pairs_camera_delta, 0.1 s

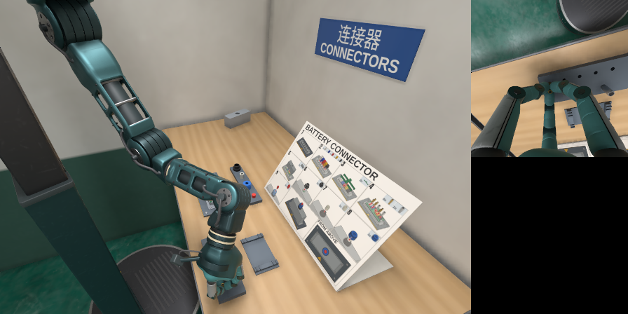R -32 314 584, 2 83 56, 42 -52 75, 3, tips 0 -8 152, 9 5 152, -9 5 152. Base. Camera 1432, -2 -83 -56

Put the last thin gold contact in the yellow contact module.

position x=+0 y=-14 z=-9 grip=-3 thumb thumb_x=+0 thumb_y=+8 thumb_z=-4 index index_x=-11 index_y=-6 index_z=-6 middle middle_x=+10 middle_y=-7 middle_z=-7 | base forward=+0 left=+0 turn_left=+0.0
